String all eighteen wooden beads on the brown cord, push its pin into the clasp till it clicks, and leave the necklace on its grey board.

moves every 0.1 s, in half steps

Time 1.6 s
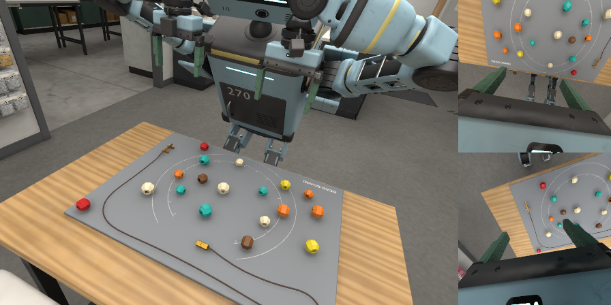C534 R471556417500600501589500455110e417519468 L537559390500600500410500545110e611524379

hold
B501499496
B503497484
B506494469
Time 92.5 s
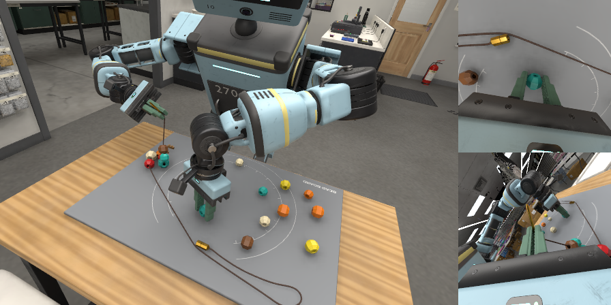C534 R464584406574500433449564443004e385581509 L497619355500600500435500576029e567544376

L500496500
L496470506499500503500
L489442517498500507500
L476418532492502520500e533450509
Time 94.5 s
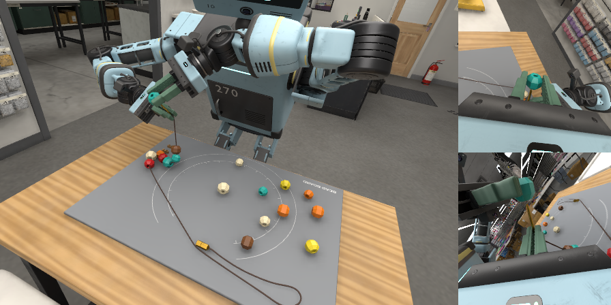C534 R470584405574500433449564443004e385581505 L458567397424559474452474584029e570525382

hold
hold
L503504501
L503506503
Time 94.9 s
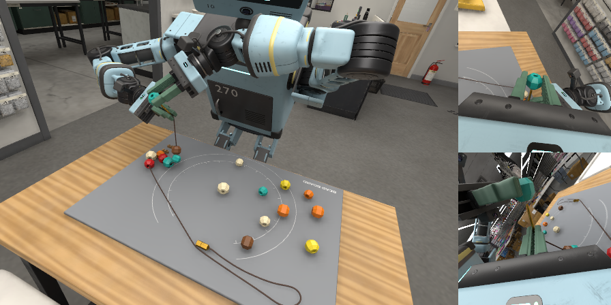C534 R470584405574500433449564443004e385581505 L458568397424559474451475584029e570525382

L507512506
L510514509
L510518511
L509518514
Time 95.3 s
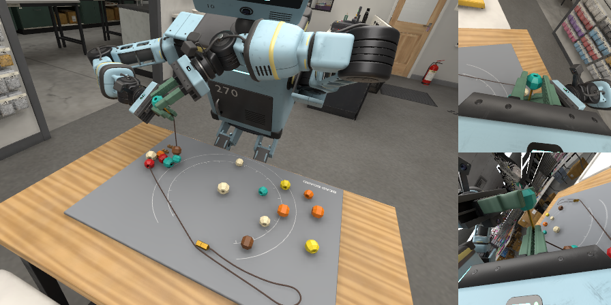C534 R470584405574500433449564443004e385581505 L460571399424559474451475584029e571526381

L508514510
L504510505500500500513
hold
L501502502
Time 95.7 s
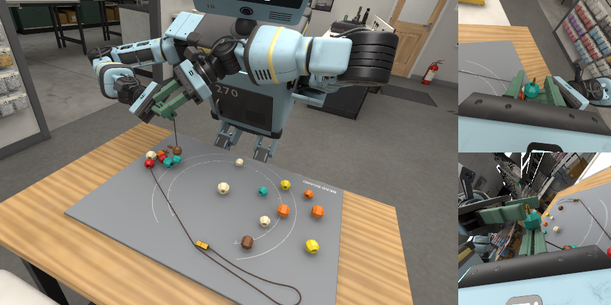C534 R470584405574500433449564443004e385581505 L461573401424559474451475584042e571528381

hold
hold
L500500500500500500460
L500500500500500500460
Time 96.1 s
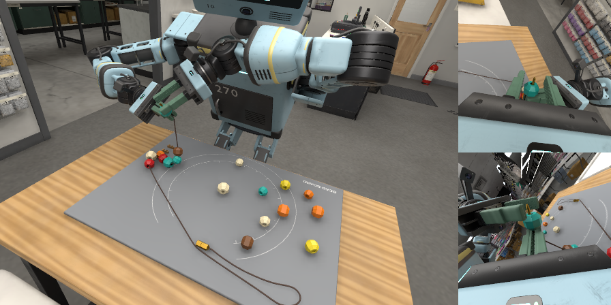C534 R470584405574500433449564443004e385581505 L461573401424559474451475584033e571528381

L500500500500500500467
hold
hold
hold
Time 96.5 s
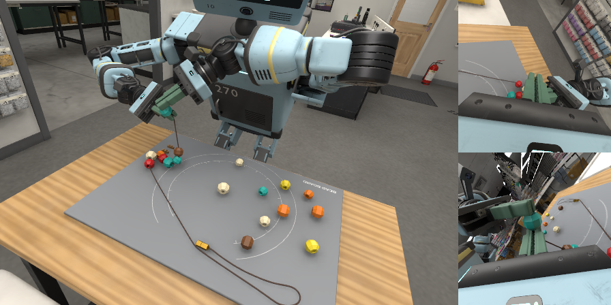C534 R470584405574500433449564443004e385581505 L461573401424559474451475584004e571528381

R500500500500500500540
R500500500500500500540
R500500500500500500540
R500500500499500498540
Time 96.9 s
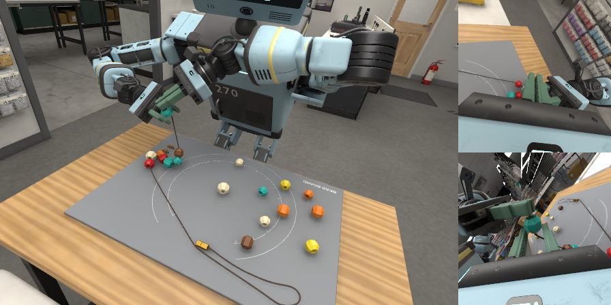C534 R470584405574500433449564443038e385581505 L461573401424559474451475584003e571528381

R500500500499500498530
hold
hold
hold
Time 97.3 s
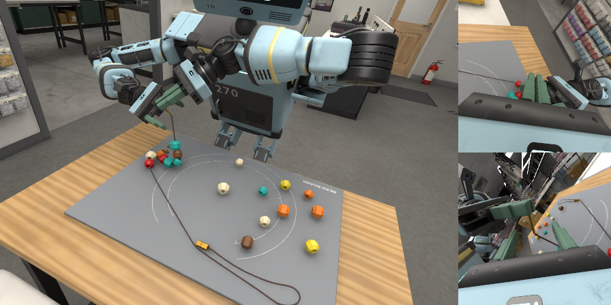C534 R470584405574500433449565443068e385582505 L461573401424559474451475584003e571528381

hold
hold
hold
hold
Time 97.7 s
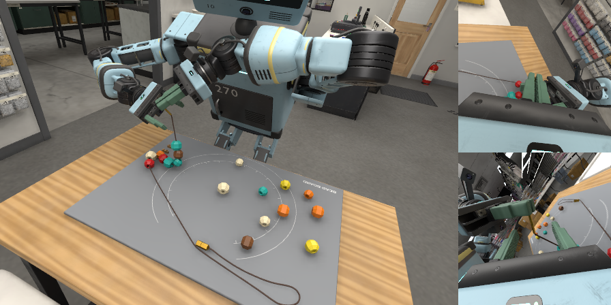C534 R470584405574500433449565443068e385582505 L461573401424559474451475584003e571528381

hold
hold
hold
hold
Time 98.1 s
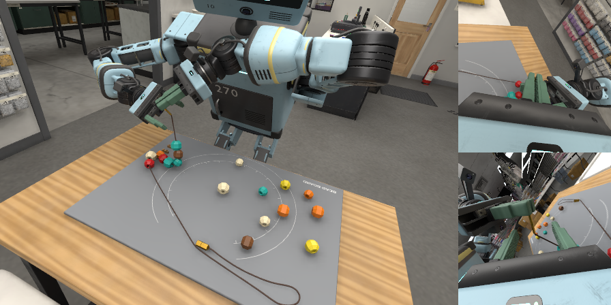C534 R470584405574500433449565443068e385582505 L461573401424559474451475584003e571528381

R500500500501500502460
R500500500500500500460
R500500500500500500460
R500500500500500500460
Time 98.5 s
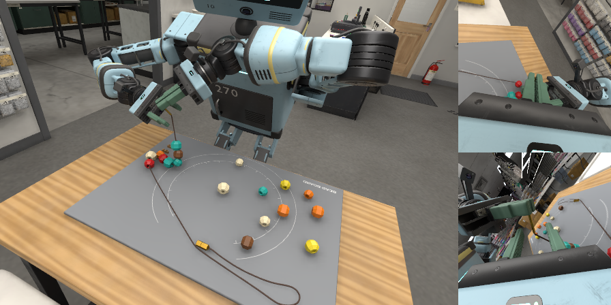C534 R470584405575500433449565443038e385582505 L461573401424559474451475584003e571528381

R500498500500500500462
R500500500
hold
hold
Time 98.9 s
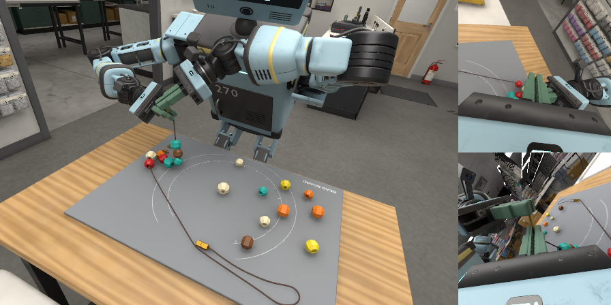C534 R470584405575500433449565443004e385582505 L461573401424559474451475584003e571528381

L500498500500500500514
hold
hold
hold
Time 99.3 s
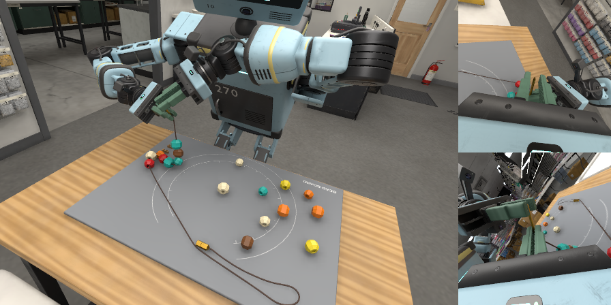C534 R470584405575500433449565443004e385582505 L461573401424559474451475584017e571528381

L507496502500500500530
L524484506
L543480506503498497500e539478507
L564496494513492489500e556480507
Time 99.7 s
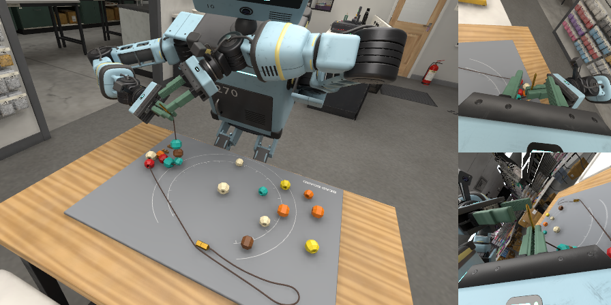C534 R470584405575500433449565443004e385582505 L466570402424560474451474583047e576525381

L575518479525484480500e561494503
L573538467533478473500e551504500
L567550461538474469500e536508500
L562554460537472467500e522514496
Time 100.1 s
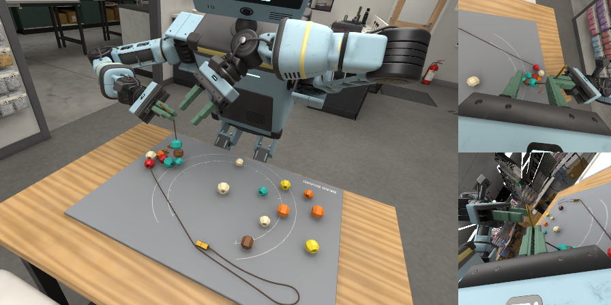C534 R470584405575500433449565443004e385582505 L482577395441578479434467567047e587525382

L562556460534470464500e513512495
L560560459531468463500
L558562460527466464500
L556562462525464463500
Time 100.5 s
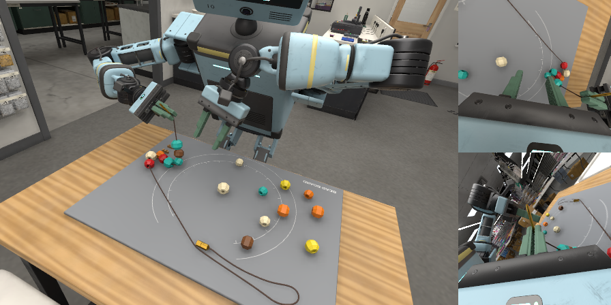C534 R470584405574500433449565443004e385582505 L495590386468594489413475541047e588529380

L555564463522464462500
L551568464520464463500e469516492
L542566470515470467500
L528558479508482480500
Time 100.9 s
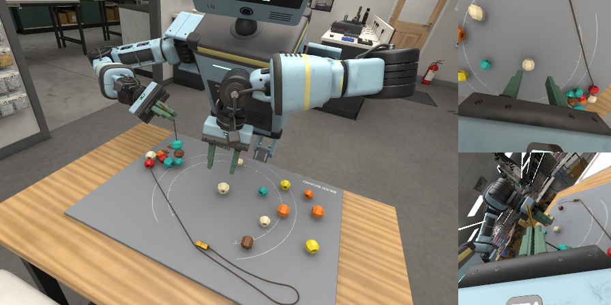C534 R470584405574500433449565443004e385582505 L506604378496600499401496514047e583533378

L515544488501492491500
L507522495
L502506499500500500500
L500502500
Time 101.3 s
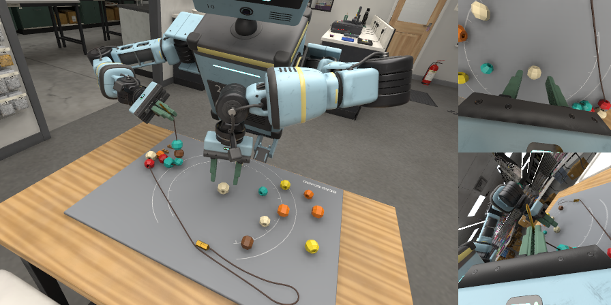C534 R470584405575500433449565443004e385582505 L508610376500600500401500511047e582536377

hold
hold
L499520498500498500500
L501538497
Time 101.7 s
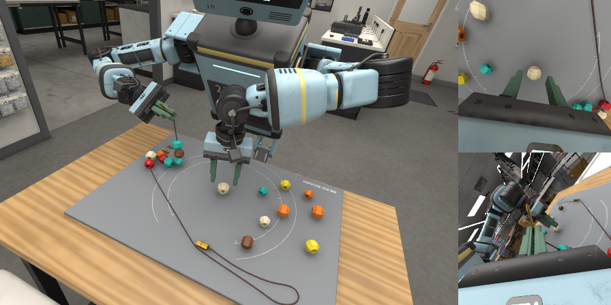C534 R470584406575500433449565443004e385582505 L508612376500600500401500510047e582537377

L502538499500498500500
L500526500500496500500
L500516500
L500510500500500500460
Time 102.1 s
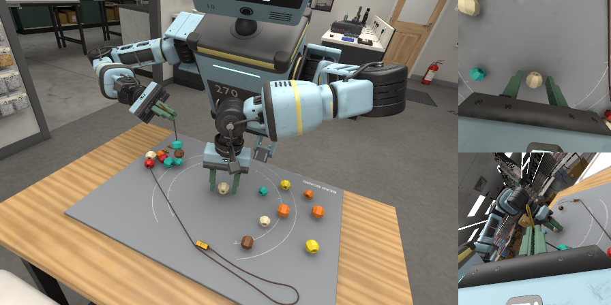C534 R470584405575500433449565443004e385582505 L508619376500600500400500508047e581541376

L500504500500500500460
L500502500500500500460
L500500500500500500469e496494501
L500494500
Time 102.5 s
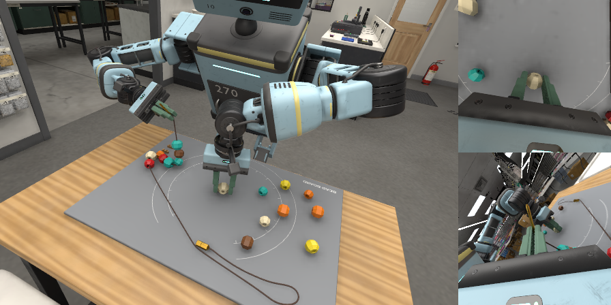C534 R470584405575500433449565443004e385582505 L508619376500600500400500508029e581541376

L494470502499502503500
L486442507496506508500
L471420515490520521500
L457408522485534533500e535464513
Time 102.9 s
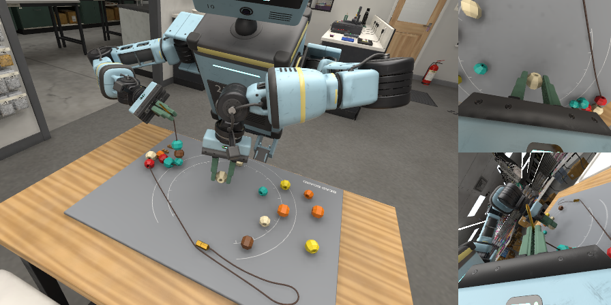C534 R470584405575500433449565443004e385582505 L504608378492600497401493516029e583536377

R504500499 L448406526478540540500e535464515
R506500498 L442408528475540541500e528472513
R510500498 L436412530470540541500e519478510
R514500497 L433414531468538540500e508478510
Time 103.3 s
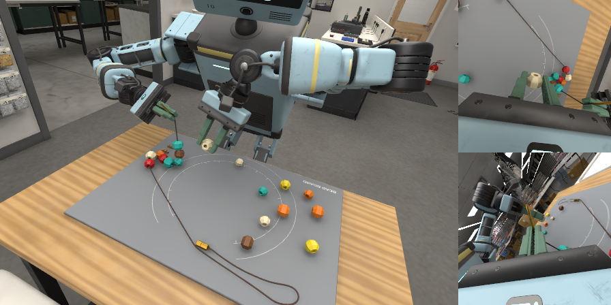C534 R471584405575500433449565443004e385582504 L492588384460591486417471548029e589529380

R516500496 L430418534465536538500e497478510
R514500497 L425420534460534536500
R509500497 L419426534457532535500
R508500497 L415438535460528532500
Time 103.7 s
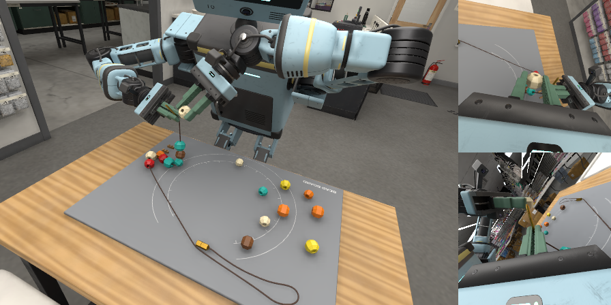C534 R474584404575500433449565443004e385582501 L476570392433570476442470576029e586525382

L425468528474518522500e446498498
L443498512489508510500e451502499
L467508504495502504500
L489508500
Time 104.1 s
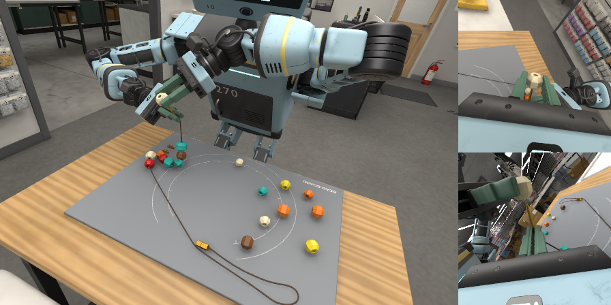C534 R475584404575500433449565443004e385582501 L463567396424559474451475584029e576524382

hold
hold
hold
hold
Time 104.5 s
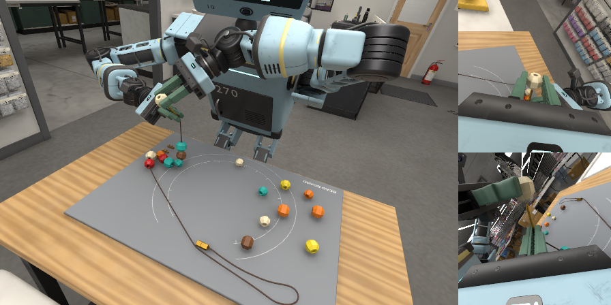C534 R475584404575500433449565443004e385581501 L463567396424559473451475584029e575525382

hold
L501502502
L501506504
L505512507
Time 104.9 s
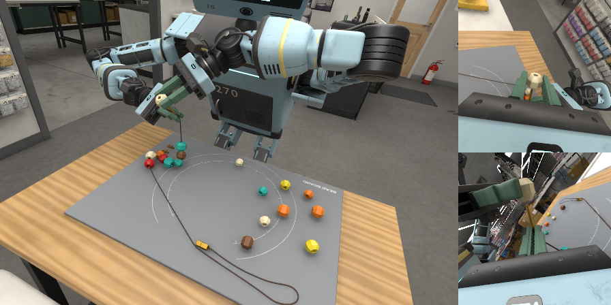C534 R475584404574500433449565443004e385581501 L463568396424559473451475584029e575525382

L508516510
L510518511
L510518511
L508514510
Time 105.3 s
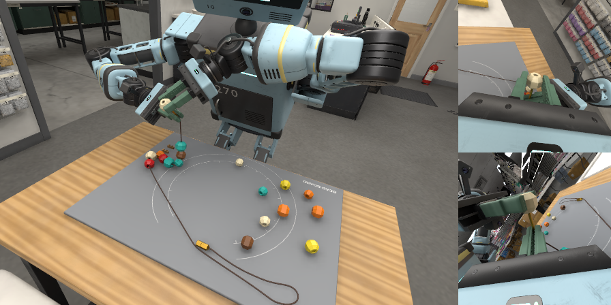C534 R475584404575500433449565443004e385581501 L465572398424559473451475584029e576527381

L505508507500500500513
L503504503
hold
L500500500
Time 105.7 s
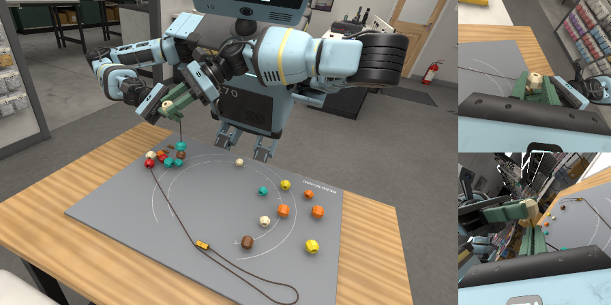C534 R475584404574500433449565443004e385581501 L466573399424559473451475584029e576528380

hold
hold
L500500500500500500460
L500500500500500500460
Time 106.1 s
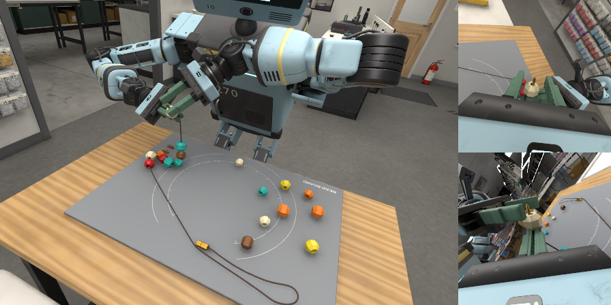C534 R475584404575500433449565443004e385581501 L466573399424559473451475584041e576528380

L500500500500500500460
hold
hold
hold
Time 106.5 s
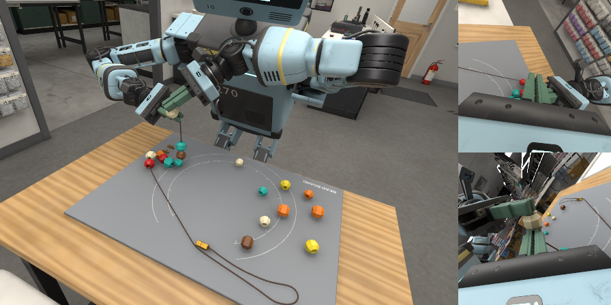C534 R475584404575500433449565443004e385582501 L466573399424559473451475584004e576528380

R500500500500500500540
R500500500500500500540
R500500500500500500540
R500500500500500500540
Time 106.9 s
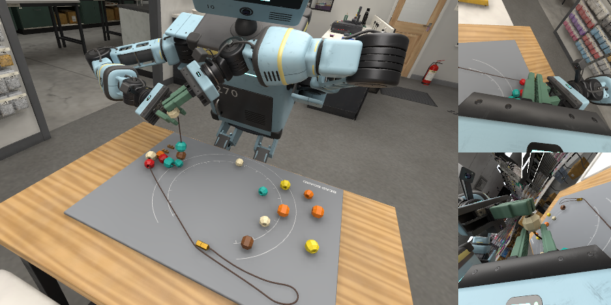C534 R475584404575500433449565443032e385582501 L466573399424559473451475584003e576528380

R500500500500500500536
hold
hold
hold
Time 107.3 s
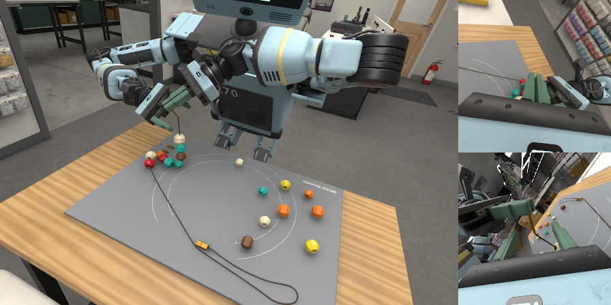C534 R475584404575500433449565443068e385582501 L466573399424559473451475584003e576528380

hold
hold
hold
hold
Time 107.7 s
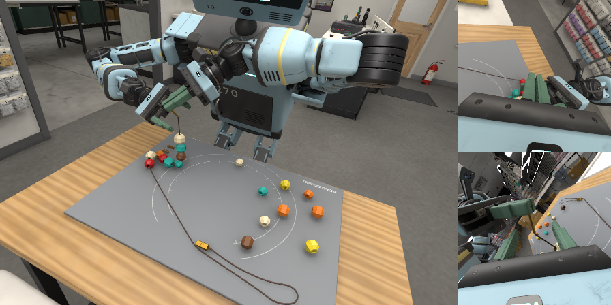C534 R475584404575500433449565443068e385582501 L466573399424559473451475584003e576528380

R500500500500500500460
R500500500500500500460
R500500500500500500460
R500500500500500500460
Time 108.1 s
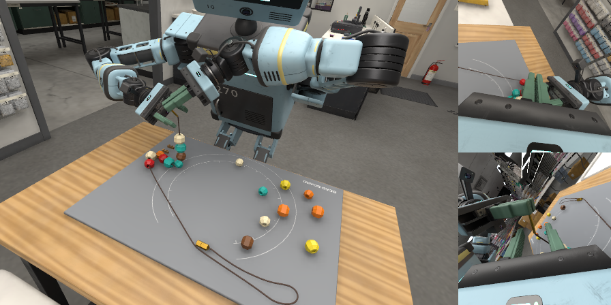C534 R475584404575500433449565443035e385582501 L466573399424559473451475584003e576528380

R500500500500500500465
hold
hold
hold
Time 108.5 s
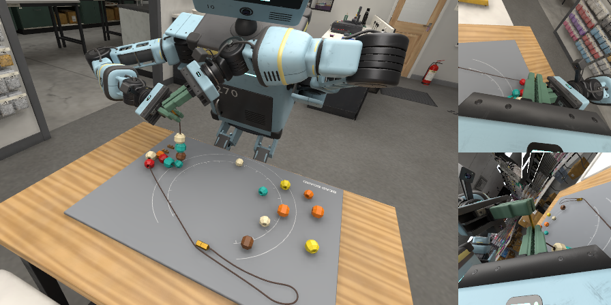C534 R475584404574500433449565443004e385581501 L466573399424559473451475584003e576528380

L500500500500500500514
hold
hold
hold
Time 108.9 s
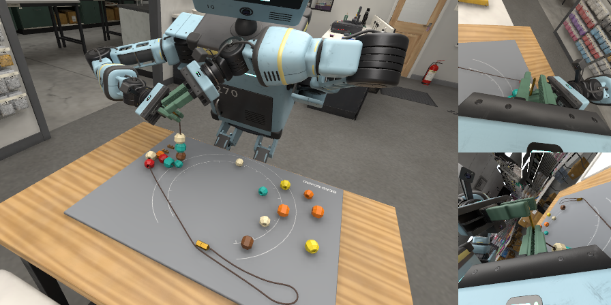C534 R475584404575500433449565443004e385581501 L466573399424559473451475584017e576528380

L510492503500500500524
L525480510
L549482516497504492500
L571500519492512479500
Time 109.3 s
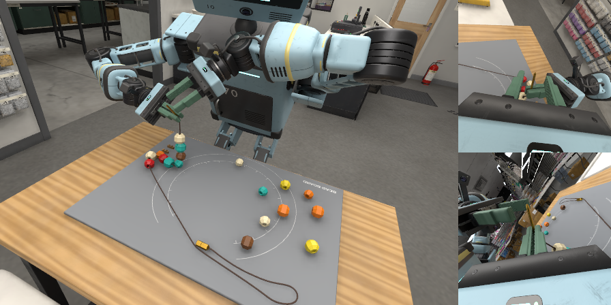C534 R475584404575500433449565443004e385582501 L472570401425561474452477585041e581525381

L581520517489522466500e551492507
L580540515485530454500e537514497
L576552515486534450500e522514496
L573558514490538448500
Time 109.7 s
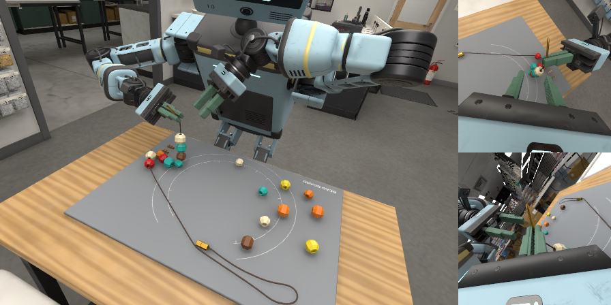C534 R475584404575500433449565443004e386582501 L489578405441579480466499594041e590526382

L571558512492540450500
L571562512493542451500
L569562513497544452500
L566564512501544455500
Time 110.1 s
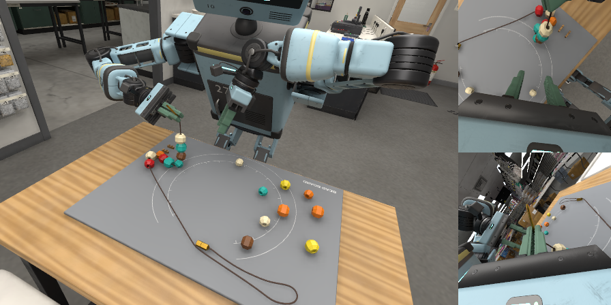C534 R475584404575500433449565443004e386581501 L504591407469594490500511599041e591528381

L562566511503544456500
L559570510508544457500e477520489
L548566508508536465500
L532558505504522482500
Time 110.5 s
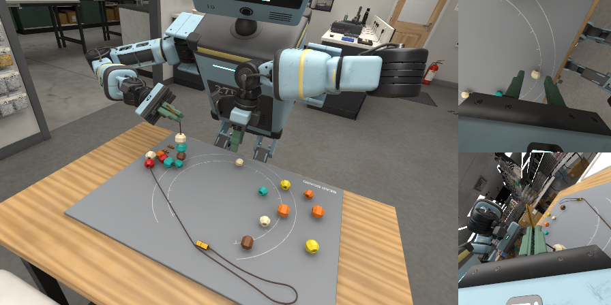C534 R475584404575500433449565443004e385582501 L517606409497600499533502594041e587533379

L518542504502510493500
L507520502
L502506499
L500502500
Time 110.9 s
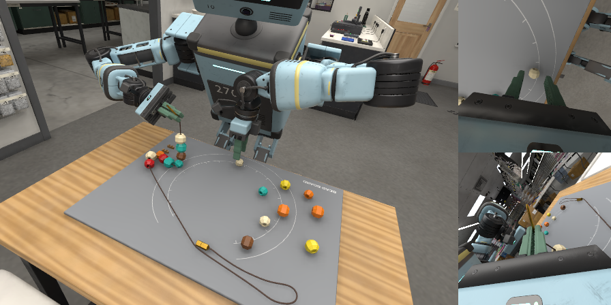C534 R475584404575500433449565443004e385581501 L519611410500600500537500593041e586536377

hold
hold
hold
L502520499
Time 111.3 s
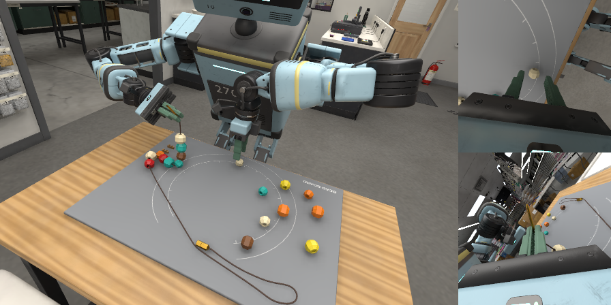C534 R475584404575500433449565443004e385581501 L519612410500600500537500593041e586536377

L502538499500502500500
L502538499
L502528499
L500516500
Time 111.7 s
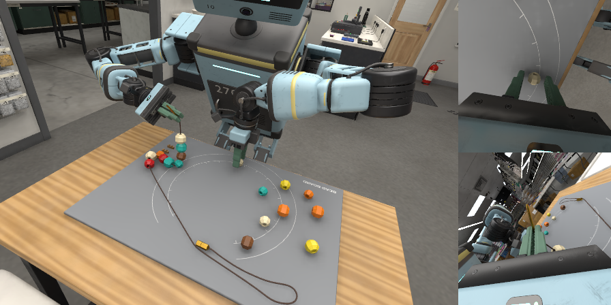C534 R475584404575500433449565443004e385581501 L520618410500600500538500593041e585541376

L498508501500500500460
L500504500500500500460
L500502500500500500467
hold
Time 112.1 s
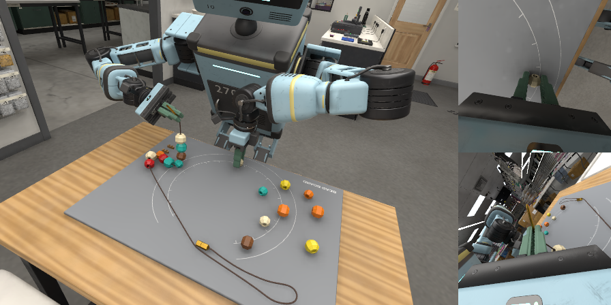C534 R475584404575500433449565443004e385581501 L520620410500600500538500593023e585542376

L500496500
L495474498e501482504
L487448494498494505500e508464510
L471428489494480519500e520460514
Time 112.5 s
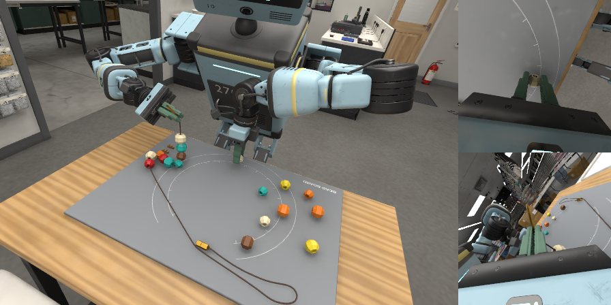C534 R475584404575500433449565443004e386582501 L518614409498600499536501593023e586538377

L458418485492466531500e531464514
R504498499 L451416482494458536500e531468514
R506500498 L446420481495456540500e526472514
R509500495 L439424480499456543500e521482510
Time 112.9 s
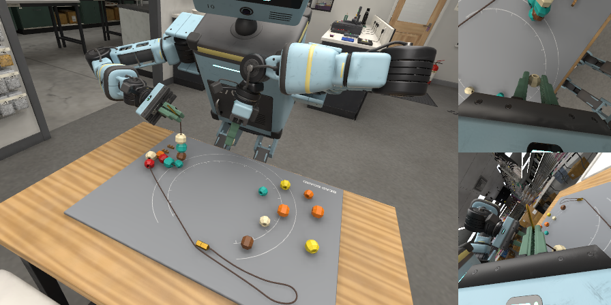C534 R475584404575500433449565443004e386581500 L508596406474596491506511599023e592531380

R511500494 L437424478502458546500e516486509
R513500495 L436426477506460545500e511488507
R515500494 L432428476508460546500e501490504
R515500494 L428432477509462548500
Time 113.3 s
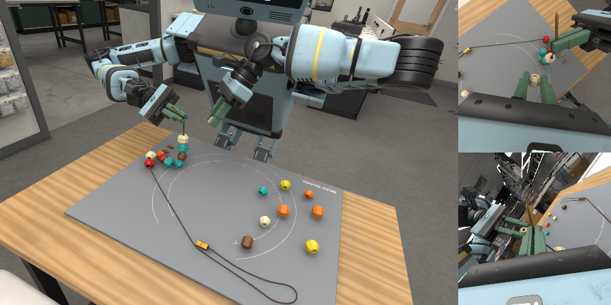C534 R478584403575500433449565443004e386581497 L494580401447583482472503596023e593528381

R512500493 L425434476512466549500
R509500495 L420442474515468548500
R506500498 L418454475517472545500
R502500499 L429480481509484531500
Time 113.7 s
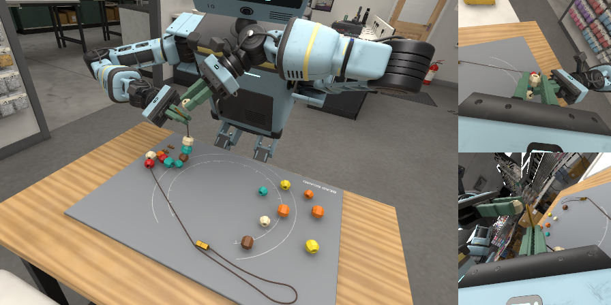C534 R480584402574500433449565443004e387581494 L476567396427563475452479585023e587530380

L446504488503494514500e459516492
L471510491e475506496
L490506497e491502499
Le498498501
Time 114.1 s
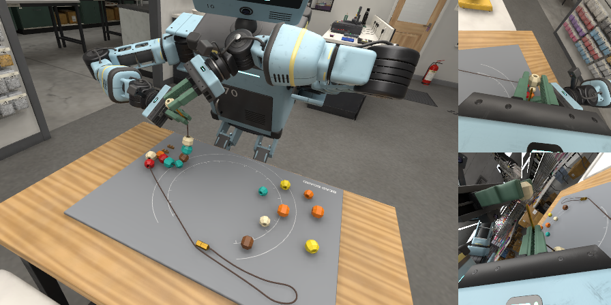C534 R480584402575500433449565443004e387581494 L469568394424559474452475584023e582533378

L500502500500500500500
hold
hold
hold
